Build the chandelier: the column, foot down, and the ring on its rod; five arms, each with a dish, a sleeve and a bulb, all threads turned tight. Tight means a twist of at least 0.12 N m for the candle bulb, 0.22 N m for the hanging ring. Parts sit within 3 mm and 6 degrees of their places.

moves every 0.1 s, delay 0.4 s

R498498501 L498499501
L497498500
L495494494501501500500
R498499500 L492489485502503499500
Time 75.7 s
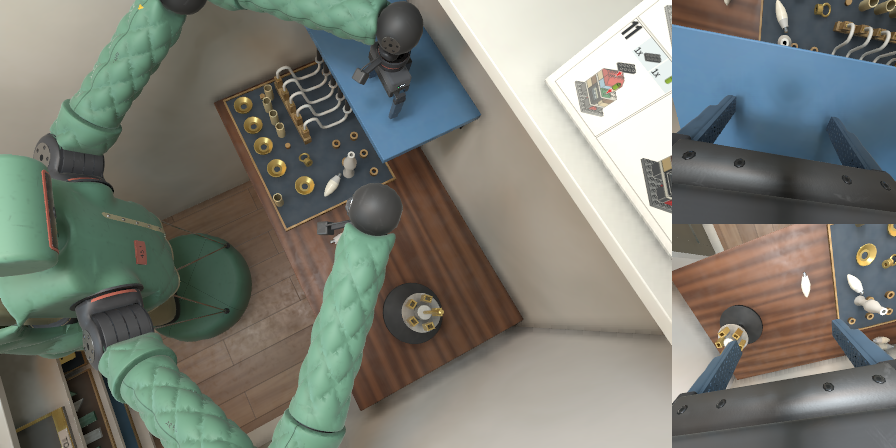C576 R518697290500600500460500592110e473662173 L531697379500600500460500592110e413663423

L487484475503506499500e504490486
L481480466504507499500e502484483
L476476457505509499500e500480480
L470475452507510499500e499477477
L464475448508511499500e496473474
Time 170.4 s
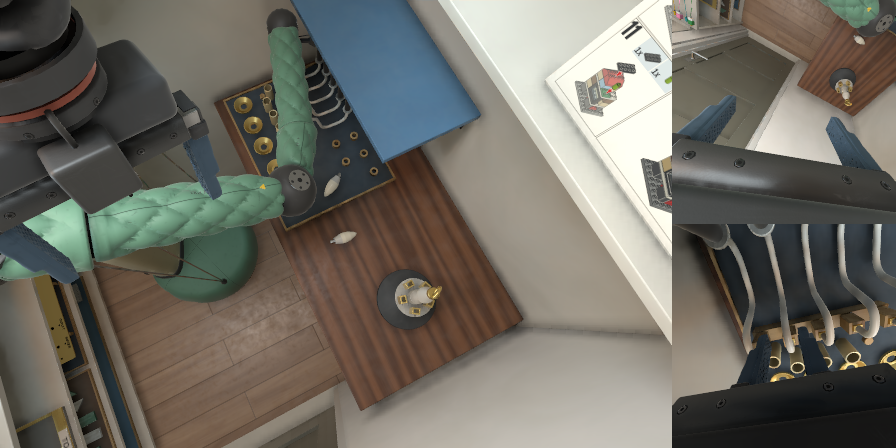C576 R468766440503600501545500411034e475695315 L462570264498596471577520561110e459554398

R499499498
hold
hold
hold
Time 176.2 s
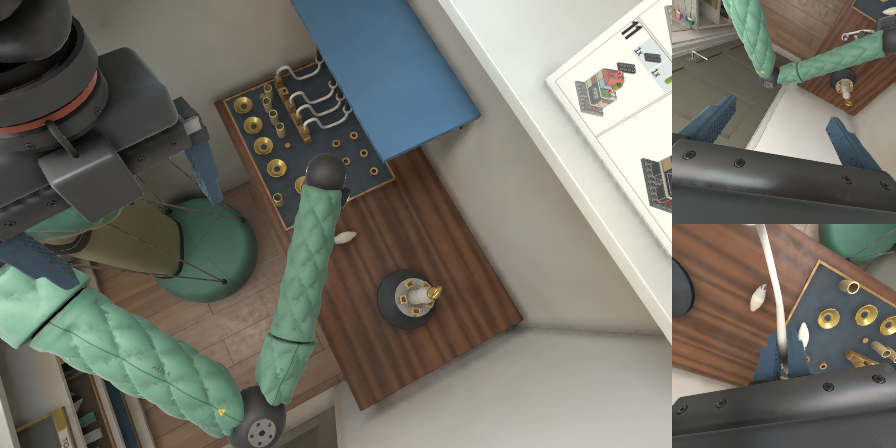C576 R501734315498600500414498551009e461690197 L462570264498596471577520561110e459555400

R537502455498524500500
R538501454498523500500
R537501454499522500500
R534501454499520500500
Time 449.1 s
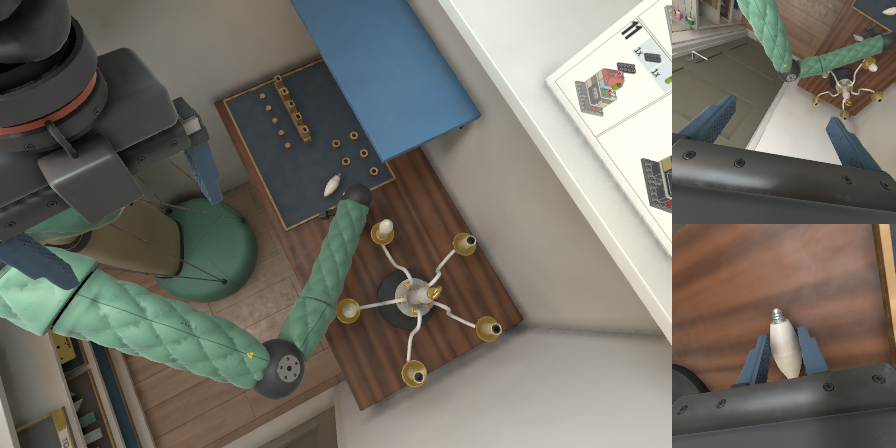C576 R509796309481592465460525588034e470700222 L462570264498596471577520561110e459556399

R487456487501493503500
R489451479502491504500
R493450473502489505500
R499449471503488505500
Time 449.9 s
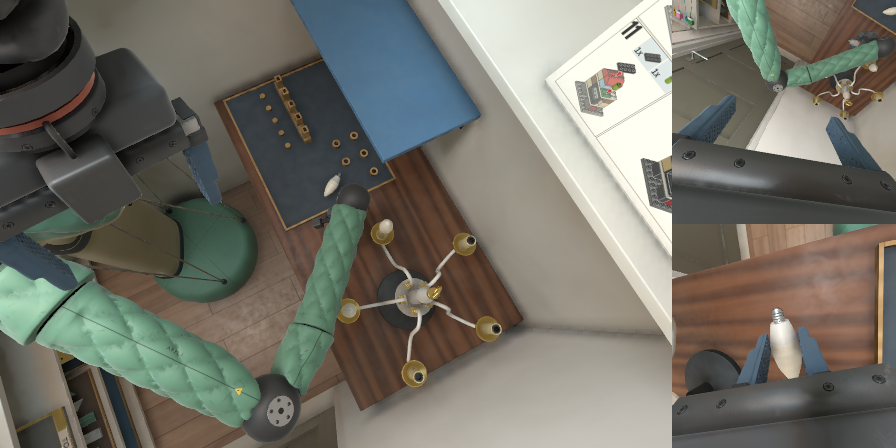C576 R505766296481592466442518579034e469683203 L462570263498596471577520561110e459556399

R520451481521489503500
R525453486523488501500
R532452489526488500500
R536456495528488498500
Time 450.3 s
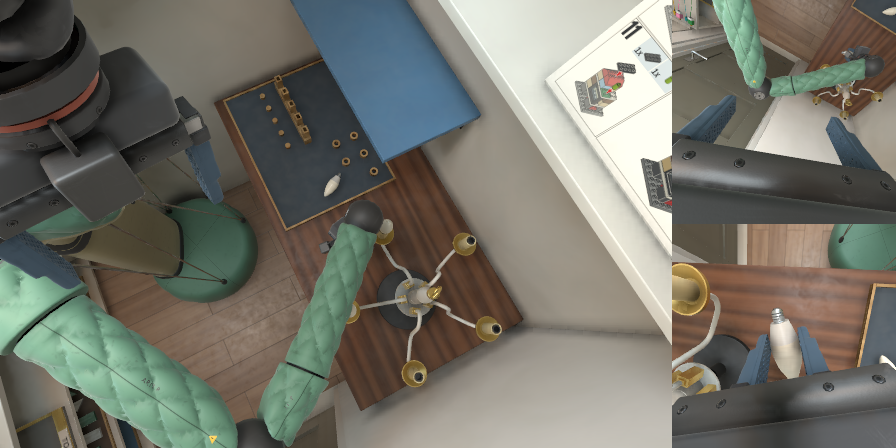C576 R511742284480597486427494568034e461669185 L463570264498596471577520561110e459556399

R541459499529489496500
R546463503530489495500
R550466507531489493500e505510508
R552473510531491491500e510516515
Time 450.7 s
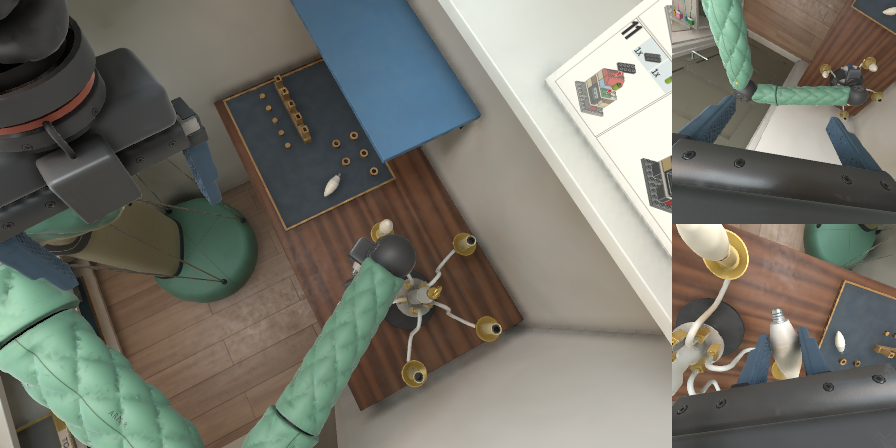C576 R524724280480596517417474549034e453663174 L462570264498596471577520561110e459556400

R554477512530493490500e515523523
R556484513530494489500e519530531
R555492513528495488500e522534539
R554502514527497487500e524538547
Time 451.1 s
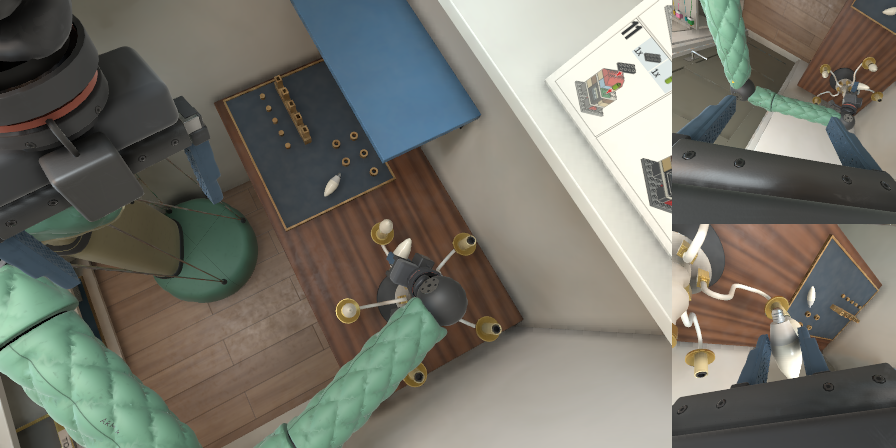C576 R546710281483581556408467520034e453666176 L463570264498596471577520561110e459556400

R553511516526498487500e526539556
R548523519524499488500e527539563
R540531521521500490500e526535568
R530537523516501493500e524527567
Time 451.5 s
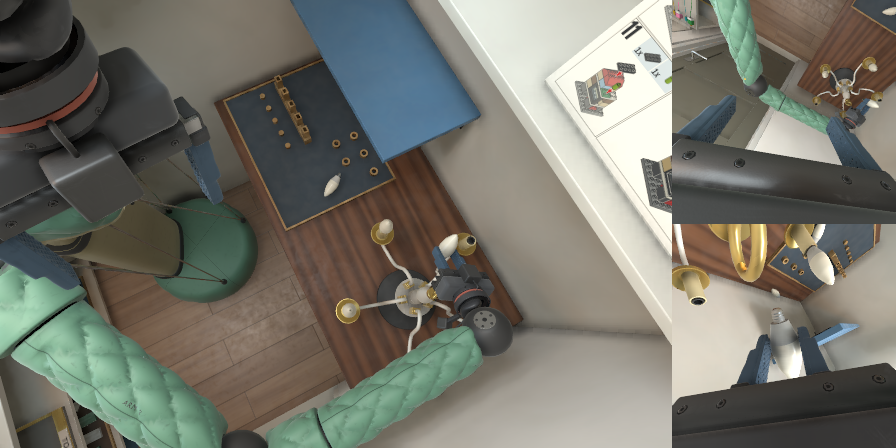C576 R575706286490548587402482498034e460679189 L463570264498596471577520561110e459556400

R523539525511502495500e524518566
R514532521506501497500
R506521515503501499500
R501510509
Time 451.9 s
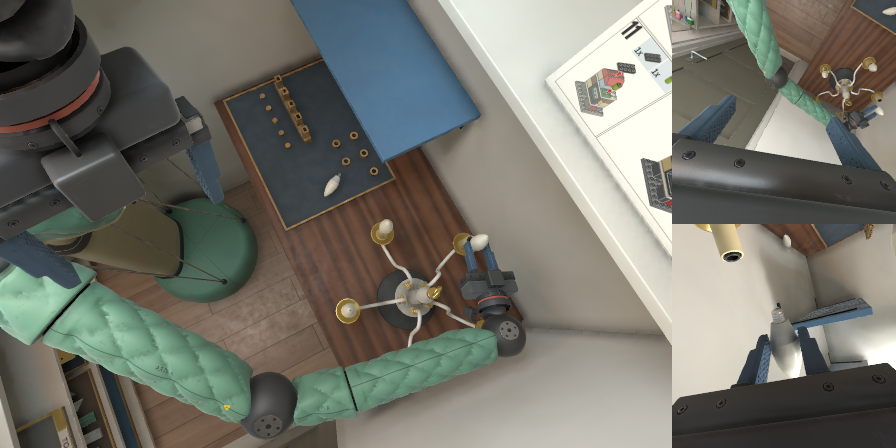C576 R593720294495522598400497496034e469693213 L463570264498596471577520561110e458556400

R498503504
hold
hold
R498504502
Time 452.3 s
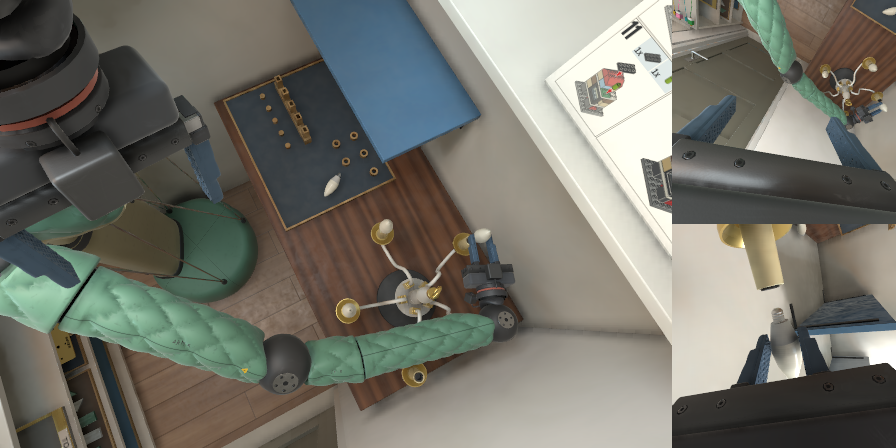C576 R597728299497517598400499497034e473698225 L462570264498596471577520561110e458555399

R498510502
R498511502
R498509501
R497504501
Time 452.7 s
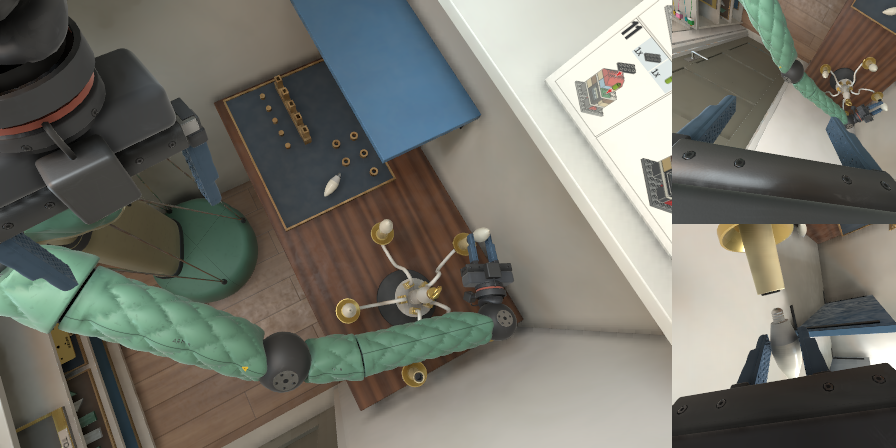C576 R597729299497517598400499497034e473698226 L462570264498596471577520561110e458556399

hold
hold
hold
R498499501500500500512
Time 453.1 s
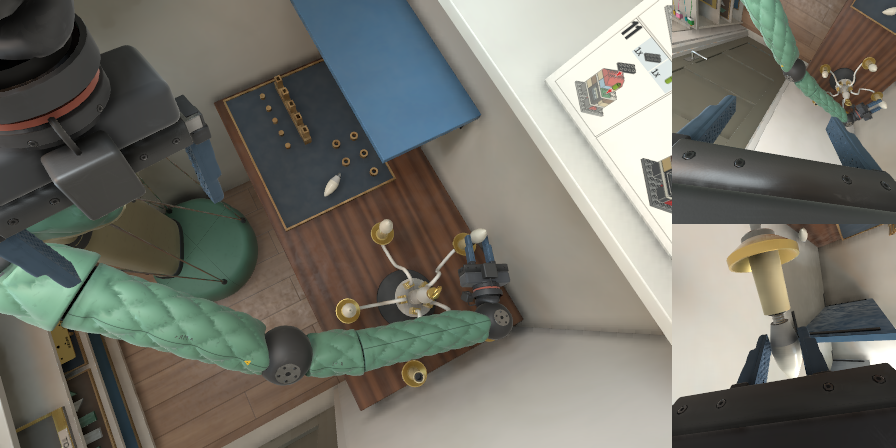C576 R597734299497517598400499497034e473699229 L463570264498596471577520561110e458555399

hold
hold
hold
R498497500498500500500
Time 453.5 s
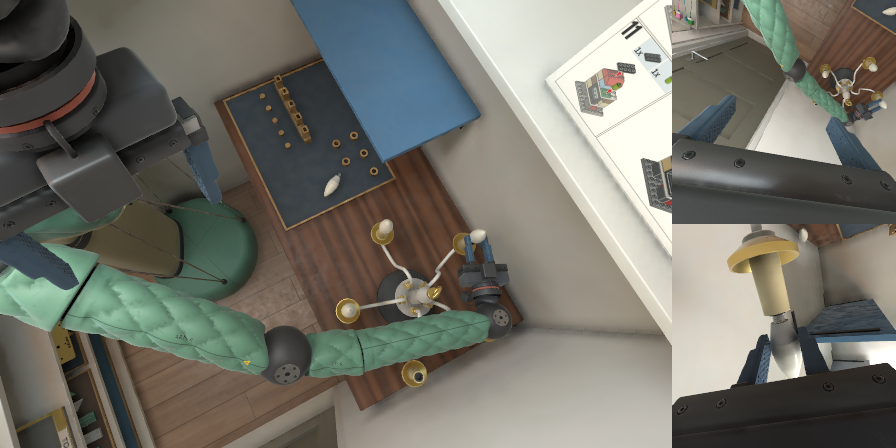C576 R596734299497517599400499497041e473699229 L462570264498596471577520561110e458556399

R498497500489500499500
R498497500480499499500
R499496500473499499500e515467495
R499498501469500499500
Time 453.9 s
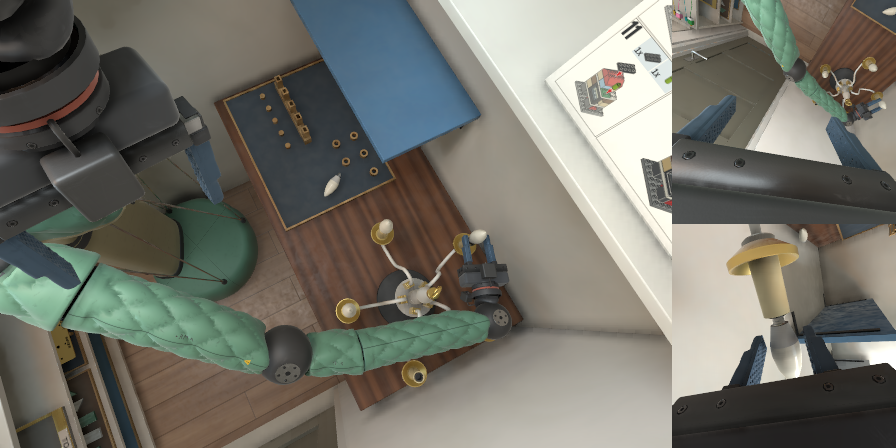C576 R597735299497520598400499497046e473699228 L463570264498596471577520561110e458555399

R499497499468500498500
R498499500469497498500
R498499501470489497500
R498499501471480495500e529465542
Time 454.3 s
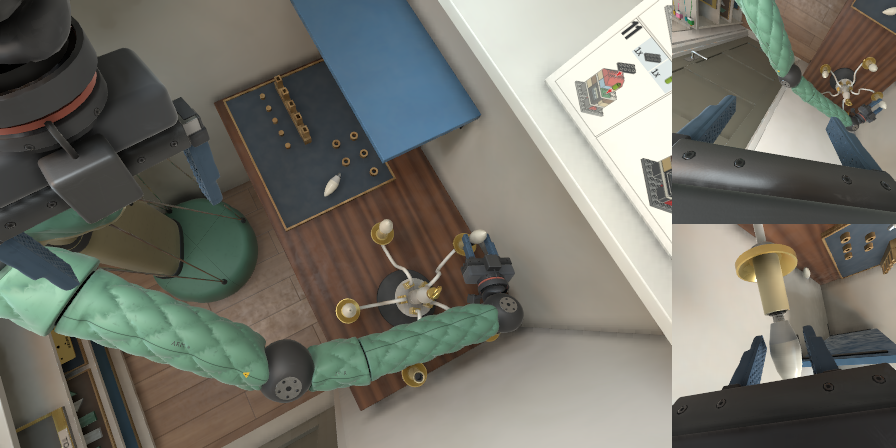C576 R597734299496553585400499496046e476688220 L462570264498596471577520561110e458555399

R498499501473469493500
R497499499476461491500
R497499500477454486500e519476543
R498499498479451483500
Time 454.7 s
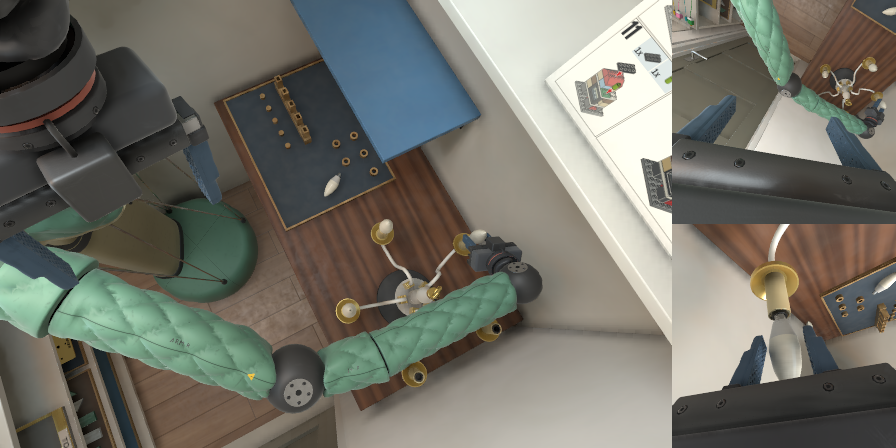C576 R596735299490585552402500481046e484673224 L463570264498596471577520561110e458556400

R498497498485449483500
R498499499491446486500
R499499500497446493500e503500511
R499499502500448498500
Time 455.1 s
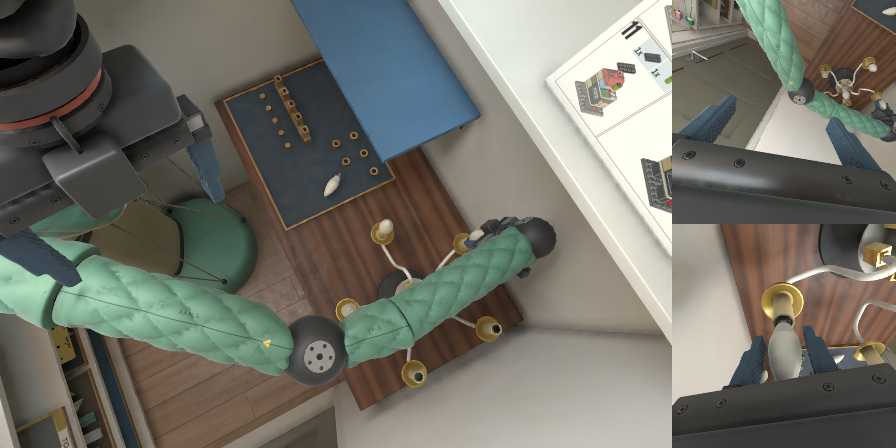C576 R597736298490599507442500418046e490662234 L463570264498596471577520561110e458555399

R499499502501457500500e504500514
R498499502500469501483
R499497502500484500500
hold
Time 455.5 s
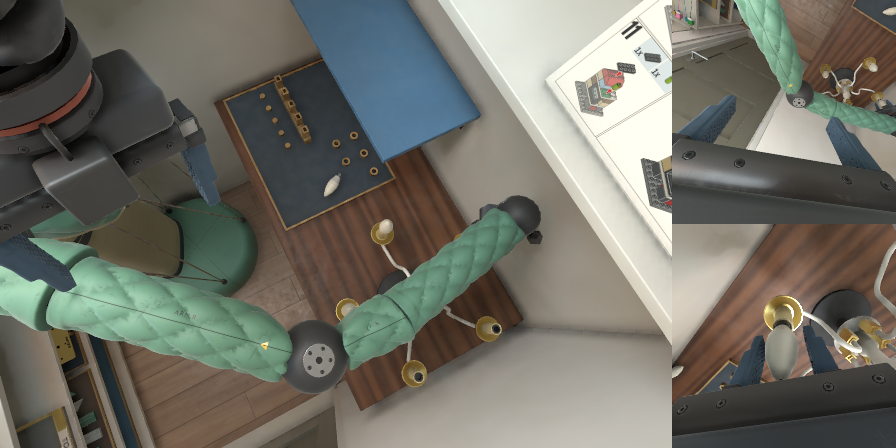C576 R597735298499600499510499400046e490659232 L462570263498596471577520561110e458555399

hold
hold
R498498501
hold
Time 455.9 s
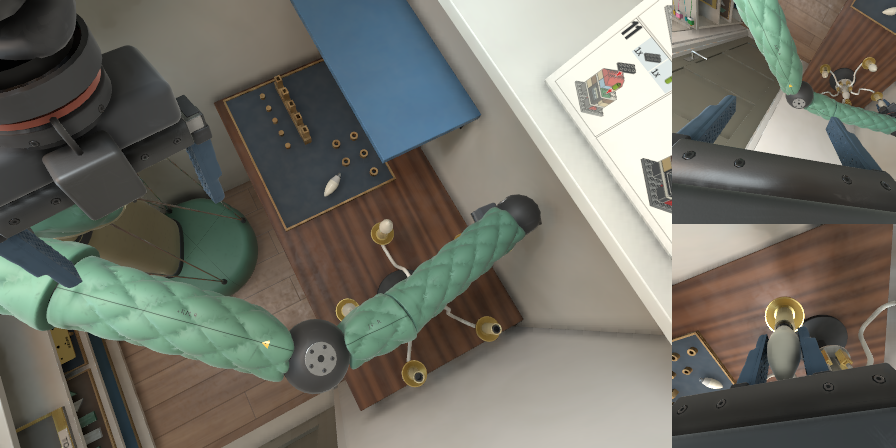C576 R597736298499600499538499407034e490658232 L463570264498596471577520561110e458555399

hold
R498498501500523500500
R498498501500546500500
R498498501499553499500e502508515
R498498501499553499500
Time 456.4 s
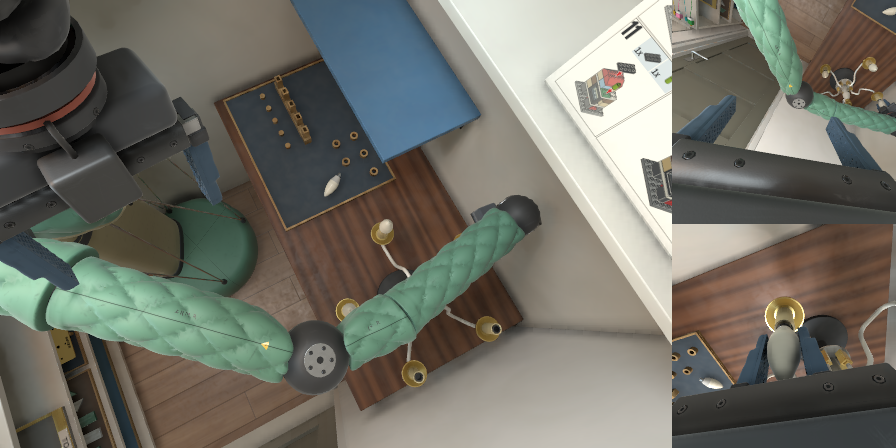C576 R597736298499600499538499407034e490658232 L463570264498596471577520561110e458555399

R498498501500553499500e503505514
R498499501500554499500
R498498501499553500500
R498499501499554500500e502507516
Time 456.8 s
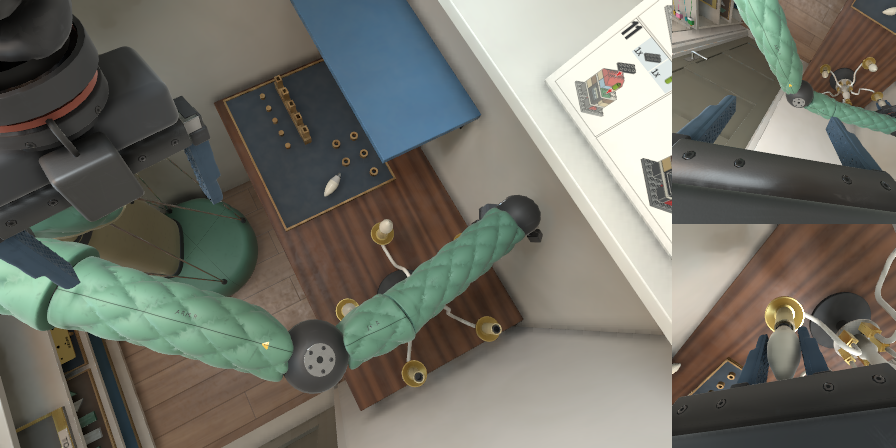C576 R597736298499600499465498406034e490660232 L462570264498596471577520561110e458555399

R499498501499553499500
R499498500499553499500
R498498501499554499500e503505515
R498498501500553499500
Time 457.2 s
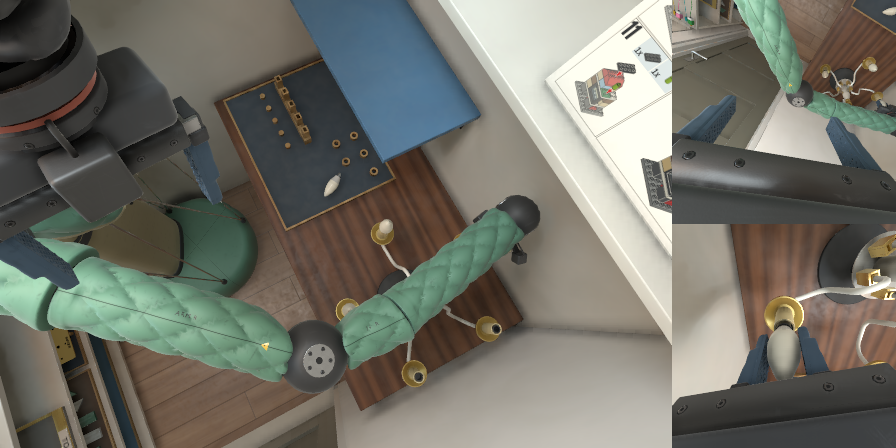C576 R597736298499600499407498463034e489661232 L462570264498596471577520561110e458555399

R498498501500553499500
R498498501499554500500e503507517
R498498501499555500500
R498498501499554499500
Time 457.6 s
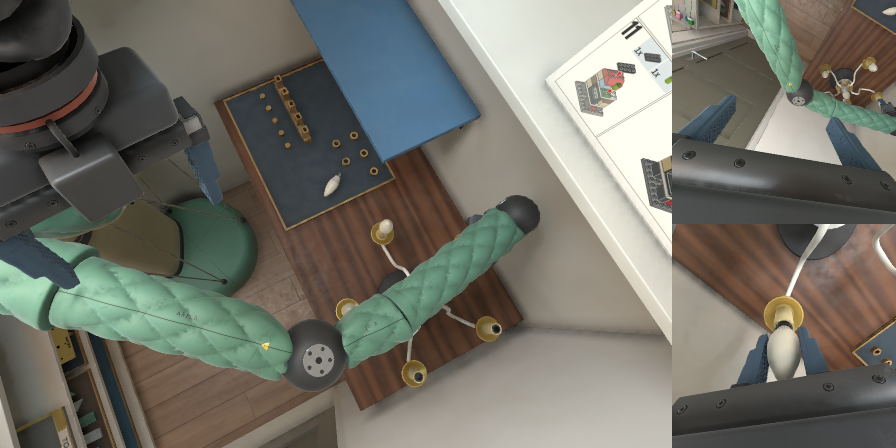C576 R597736298499600499410500543034e489662232 L462570264498596471577520561110e458555399

R498498501499554499500e502507515
R498498501500554499500
R499498501500554499500e504505516
R499498501499553499500
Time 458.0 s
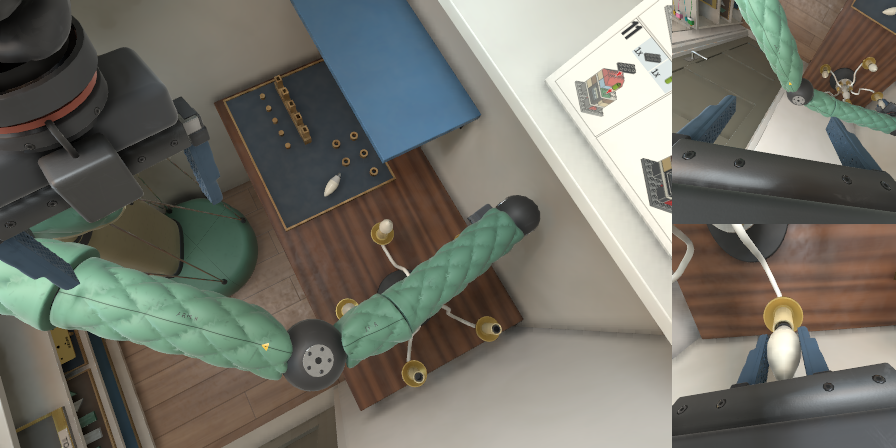C576 R597736298499600499459501591034e489664232 L463570264498596471577520561110e458555399

R498498501499553499500
R498498501499554499500e503507516
R498498501499554500500
R498498501499554500500e503505517
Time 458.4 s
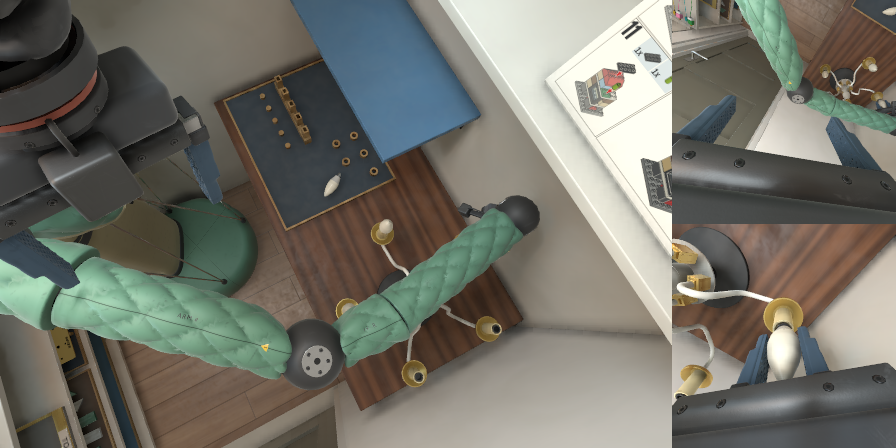C576 R597736298499600499549502587034e489666233 L462570264498596471577520561110e458555399

R498498501499554499500
R498498500499554499500
R498498501500554499500e503508516
R498499501499542500500
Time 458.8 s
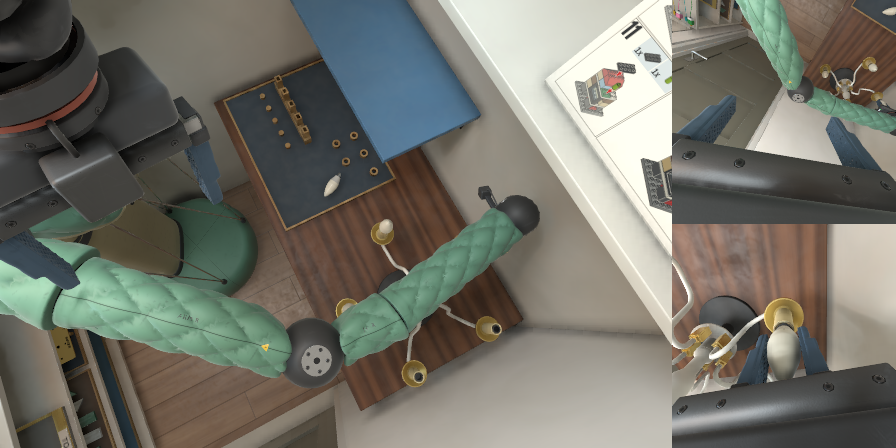C576 R597736298499600499597502524034e488668233 L463570264498596471577520561110e458555399

R498499501499529500512
R498498501500516500500
hold
hold
